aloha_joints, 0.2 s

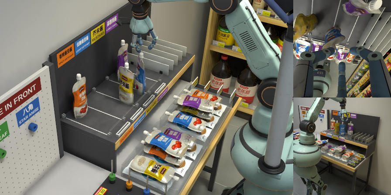R joints 2 28 74 -10 74 103, 556 -58 389, -3 -17 -98, -20 -96 17, 40, tips 0 -28 146, 24 14 146, -24 14 146. Torso joints 305. Base. Camera -100 1261 1214, 34 -72 -60, -89 -46 4
[0.027, 0.486, 1.292, -0.176, 1.298, 1.798, 0.28, 0.000, -0.028, 0.146, 0.024, 0.014, 0.146, -0.024, 0.014, 0.146, 0.305, 0.000, 0.000, 0.000]

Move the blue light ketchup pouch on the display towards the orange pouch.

[0.023, 0.512, 1.250, -0.157, 1.361, 2.079, 0.28, 0.000, -0.028, 0.146, 0.025, 0.014, 0.146, -0.024, 0.014, 0.146, 0.305, 0.000, 0.000, 0.000]
